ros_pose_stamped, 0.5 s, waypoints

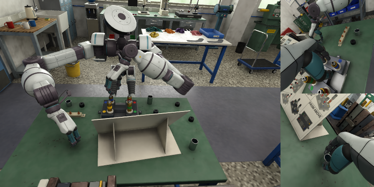R 889 -238 45, 0 0 -100, 76 65 0, 26, tips 22 36 152, 33 83 154, 9 83 154. L 598 -38 152, 1 0 -100, -75 66 -1, 38, tips 21 -29 153, 34 -87 154, 9 -88 154. Base. Camera 1422 32 717, -81 9 -58, 7 100 6
right_pose: {position: {x: 0.8893, y: -0.2376, z: 0.0446}, orientation: {x: -0.415, y: -0.910, z: 0.001, w: 0.000}}
right_gripper: {position: 0.0264}
right_thumb: {thumb_x: 0.0221, thumb_y: 0.0364, thumb_z: 0.1520}
right_index: {index_x: 0.0335, index_y: 0.0831, index_z: 0.1538}
right_middle: {middle_x: 0.0092, middle_y: 0.0833, middle_z: 0.1541}
left_pose: {position: {x: 0.5981, y: -0.0377, z: 0.1522}, orientation: {x: -0.413, y: 0.911, z: -0.002, w: 0.002}}
left_gripper: {position: 0.0379}
left_thumb: {thumb_x: 0.0207, thumb_y: -0.0291, thumb_z: 0.1529}
left_index: {index_x: 0.0340, index_y: -0.0873, index_z: 0.1543}
left_middle: {middle_x: 0.0091, middle_y: -0.0876, middle_z: 0.1544}
base: {forward: 0.0000, left: 0.0000, turn_left: 0.000}

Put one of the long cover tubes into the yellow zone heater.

right_pose: {position: {x: 0.7994, y: -0.2074, z: 0.0994}, orientation: {x: -0.422, y: -0.906, z: 0.001, w: 0.000}}
right_gripper: {position: 0.0109}
right_thumb: {thumb_x: 0.0222, thumb_y: 0.0498, thumb_z: 0.1485}
right_index: {index_x: 0.0325, index_y: 0.0749, index_z: 0.1521}
right_middle: {middle_x: 0.0081, middle_y: 0.0739, middle_z: 0.1511}
left_pose: {position: {x: 0.5741, y: 0.0877, z: 0.1510}, orientation: {x: -0.379, y: 0.926, z: -0.001, w: -0.001}}
left_gripper: {position: 0.0433}
left_thumb: {thumb_x: 0.0208, thumb_y: -0.0262, thumb_z: 0.1528}
left_index: {index_x: 0.0340, index_y: -0.0898, index_z: 0.1543}
left_middle: {middle_x: 0.0091, middle_y: -0.0901, middle_z: 0.1544}
base: {forward: -0.0001, left: 0.0002, turn_left: 0.000}
